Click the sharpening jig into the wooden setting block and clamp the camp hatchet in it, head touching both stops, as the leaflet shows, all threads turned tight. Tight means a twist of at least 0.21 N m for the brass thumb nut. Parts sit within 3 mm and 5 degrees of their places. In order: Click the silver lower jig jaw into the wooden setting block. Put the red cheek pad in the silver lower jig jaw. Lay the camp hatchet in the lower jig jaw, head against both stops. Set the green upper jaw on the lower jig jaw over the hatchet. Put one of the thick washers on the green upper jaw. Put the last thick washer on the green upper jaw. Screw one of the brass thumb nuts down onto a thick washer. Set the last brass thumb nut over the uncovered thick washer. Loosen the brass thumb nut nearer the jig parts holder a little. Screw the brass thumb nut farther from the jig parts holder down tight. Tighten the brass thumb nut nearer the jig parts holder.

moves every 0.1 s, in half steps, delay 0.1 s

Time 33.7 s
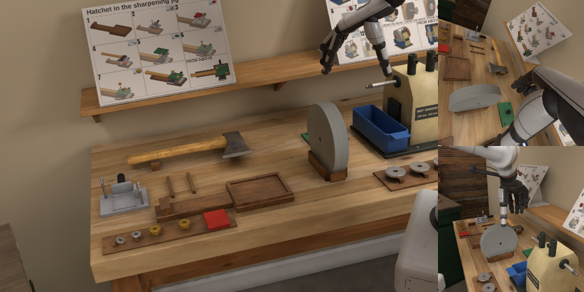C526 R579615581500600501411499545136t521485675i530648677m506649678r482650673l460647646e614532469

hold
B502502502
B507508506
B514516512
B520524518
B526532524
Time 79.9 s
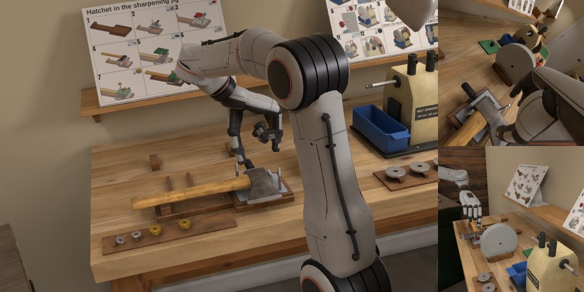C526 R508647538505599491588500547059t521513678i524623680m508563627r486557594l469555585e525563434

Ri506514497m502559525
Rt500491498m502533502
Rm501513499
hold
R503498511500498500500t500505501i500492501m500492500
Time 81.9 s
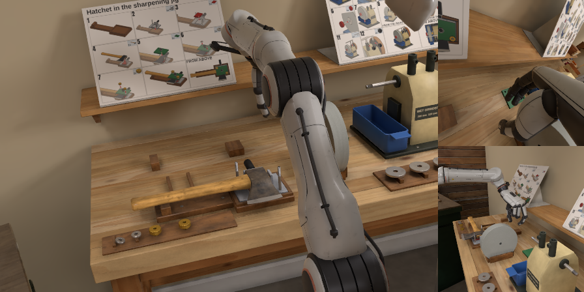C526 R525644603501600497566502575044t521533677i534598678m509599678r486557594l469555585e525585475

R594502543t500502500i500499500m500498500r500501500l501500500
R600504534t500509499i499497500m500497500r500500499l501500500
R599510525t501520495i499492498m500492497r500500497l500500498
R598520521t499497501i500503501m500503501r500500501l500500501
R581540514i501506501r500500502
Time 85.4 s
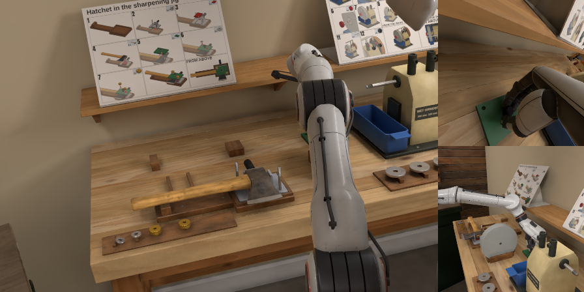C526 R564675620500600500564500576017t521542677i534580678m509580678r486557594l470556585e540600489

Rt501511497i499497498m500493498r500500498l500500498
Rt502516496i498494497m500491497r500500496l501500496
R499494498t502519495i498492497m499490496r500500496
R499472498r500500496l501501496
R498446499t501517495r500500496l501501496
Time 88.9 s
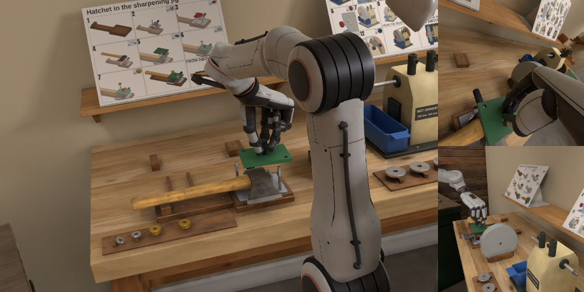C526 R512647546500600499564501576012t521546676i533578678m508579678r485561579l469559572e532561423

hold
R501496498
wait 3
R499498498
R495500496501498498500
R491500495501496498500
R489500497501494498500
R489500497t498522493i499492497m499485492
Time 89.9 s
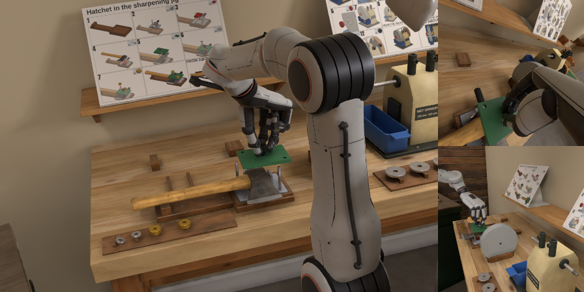C526 R511648545501600500563500578012t521546676i533578678m508579678r485561579l469559572e532561423

R489500495501496498500
R489500495501496498500
R489500497500496500500
R490500497500496500500
R491502495501496498500
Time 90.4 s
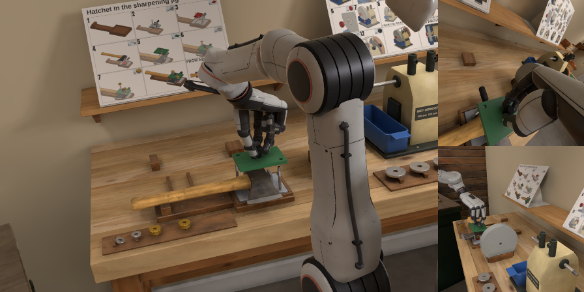C526 R508649544502600500560499580011t520546676i534577677m508579678r485561579l469559572e531561423

R493504496501496498500
R497506497500498500500
R499508498
R501508498
R501508498
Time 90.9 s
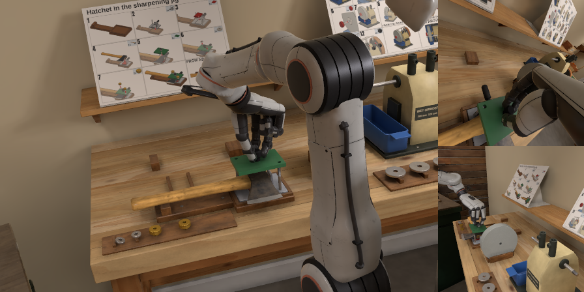C526 R507651544503600500558498581011t520546676i534577677m508579678r485561579l469559572e531561423

R501506498
R501508498
R501510498
R502512499
R501508498
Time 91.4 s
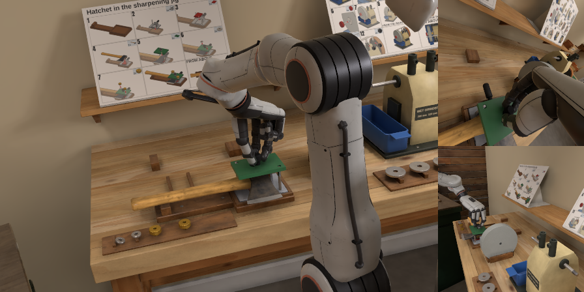C526 R507654544503600500558498581011t520546676i534577677m508578678r485561579l469559572e531561424

R501508498
R501510498
R501508498
R501508498m500484492
R500508500
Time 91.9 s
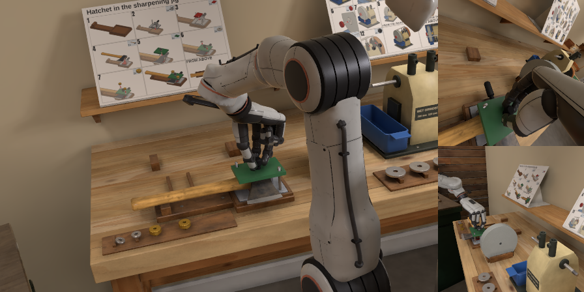C526 R507657544503600500558498581011t520546676i534577677m508578678r485561579l469559572e531561425

R500508500
R501506498
hold
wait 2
Rt499511497i499497499m500492496
R501492498t500499500i500499500m500499500
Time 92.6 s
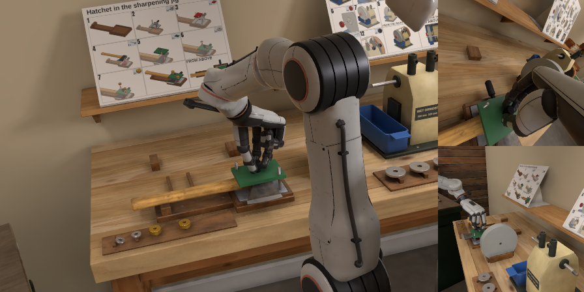C526 R507659544503600500558498581011t520545676i534577677m508578678r485561579l469559572e530561425

R501472498i500501500m500501500
R500452500t500499500i500502500m500502500
R500446500t500499500i500502500
R500456500t500496500i500509500m500509500r500498503l501498503
R500474500t501490500i500515500m500514500r500499505l500498505
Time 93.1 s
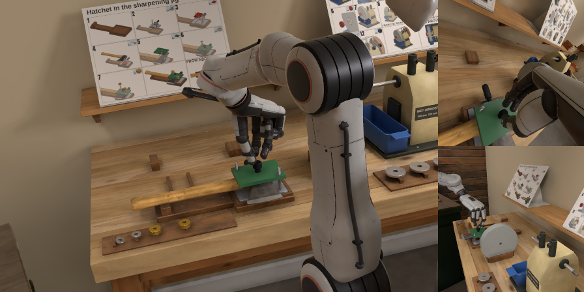C526 R507651544503600500558498581015t520543676i534579678m508581678r485561579l469559572e531561423

Rt501493500m500513500r501496507l501496506
Rt501498500r500498508l501498507
Rt500502500i499503501m501502500r500500505l501500505
Rr500499502l501500502
Rt500496501i499508502m500495497r500498501l501499500
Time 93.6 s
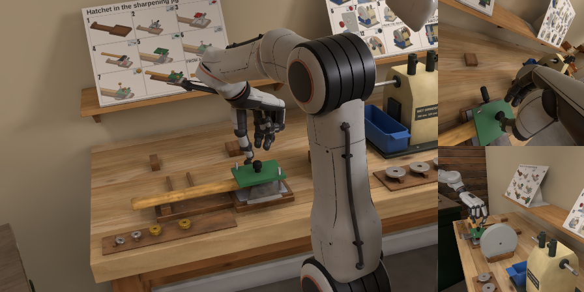C526 R507647544503600500558498581037t521536676i534595678m509595678r486558589l469555581e532561423

Rt500479503i497525503m498477480r500498501
Rt500465502i495540501m498470456r500500502l501499501
Rt500456498i491541497m500474444r500501502l500500502
Rt500468496i492527495m501489457r500501502
Ri494512496m501500476r500501502l500501502
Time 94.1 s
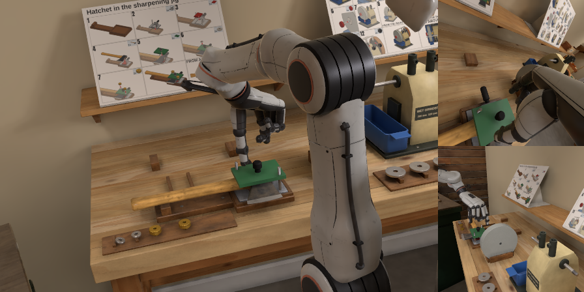C526 R507647544503600500558498581077t521502679i528636680m507563632r486556591l470554582e532561423

Rm501501489
Rm501501494
R499498498t500501500i499495501r500500501
R484500491t500506501i499487502
R464504481t500511501i499482502
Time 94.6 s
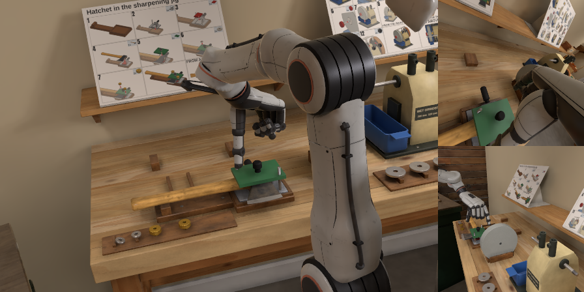C526 R507647544503600500558498581098t521485675i522647676m509562606r486557593l470555584e532561423

R443508468500498500500t500515501i500485501
R423512458t500512500i500488500
R412514453t500511500i500490500
R408514452499498502500t500511500i500489500
R408514452t500512500i500489497
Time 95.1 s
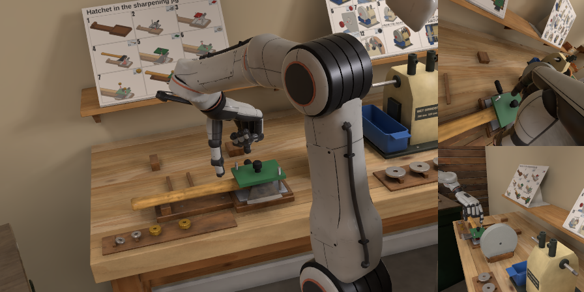C526 R490650535503600501558498582067t521504677i521623678m509562606r486557594l470555584e530561423

R408514452t500511500i500489491
R407516454498498501500t500509498i501488482
R407516454497496503500t500509493i502489482
R410520452t500510485i502490488
R412524453499498504500t501508484i501497496
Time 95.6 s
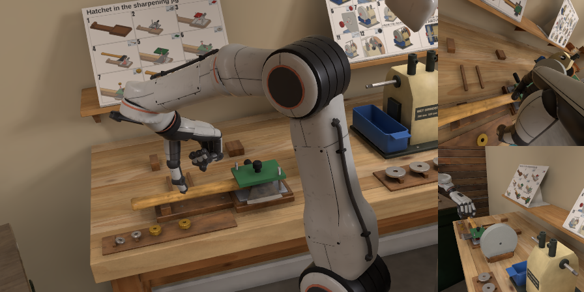C526 R465654523502600501556498583039t521522674i523602660m509562606r486557594l470555584e523562426

R411530455t500504490i500496499
R411536455t501505492i500498500
R415540456497496503500t501504495
R421540458t501504496
R437534467t501503499
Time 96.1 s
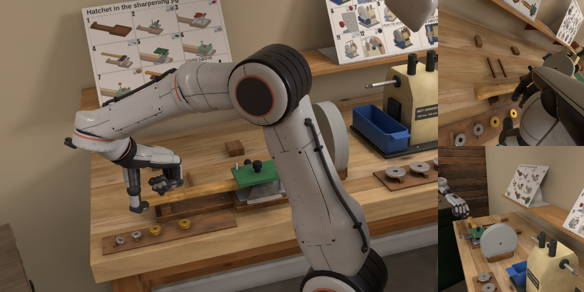C526 R441663510502600501555498583025t523532656i524596656m509562606r486557594l470555584e510565429

R453528476499498502500t501503500
R473514486i500498500
Rt500501500i500499500
R500498500t500502499i500498499
Rt500502500i500501500
